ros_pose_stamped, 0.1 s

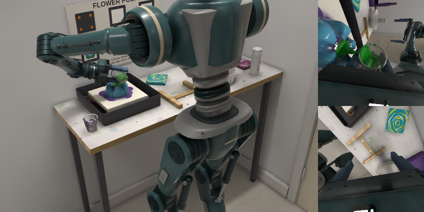R 341 -164 224, 4 8 -100, 91 -41 0, 110. L 409 109 148, -34 -90 -28, -30 -18 94, 50. Base. Camera -763 720 758, 71 -48 -51, -57 -82 -3
right_pose: {position: {x: 0.3408, y: -0.1644, z: 0.2238}, orientation: {x: -0.839, y: -0.543, z: -0.037, w: 0.023}}
right_gripper: {position: 0.1099}
left_pose: {position: {x: 0.4088, y: 0.1085, z: 0.1476}, orientation: {x: 0.766, y: -0.227, z: -0.041, w: 0.600}}
left_gripper: {position: 0.0496}
base: {forward: 0.0000, left: 0.0000, turn_left: 0.000}

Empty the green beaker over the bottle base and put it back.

right_pose: {position: {x: 0.3405, y: -0.1641, z: 0.2238}, orientation: {x: -0.839, y: -0.543, z: -0.037, w: 0.023}}
left_pose: {position: {x: 0.4101, y: 0.1087, z: 0.1501}, orientation: {x: 0.760, y: -0.199, z: -0.076, w: 0.614}}
left_gripper: {position: 0.0480}
